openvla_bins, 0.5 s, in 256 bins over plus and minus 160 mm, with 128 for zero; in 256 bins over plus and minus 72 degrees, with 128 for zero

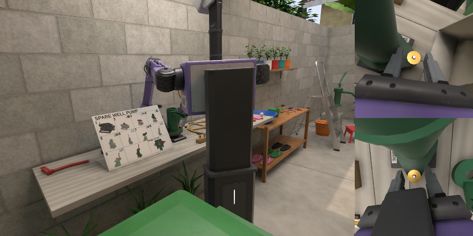R 21 46 1498, -23 96 -12, -78 -11 62, 44. L -93 74 1408, 62 74 -26, -58 22 -78, 44. Base. Camera 1282, -5 -97 -23

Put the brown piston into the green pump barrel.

160 93 111 128 146 134 99 81 72 112 130 93 130 98 128 128 128
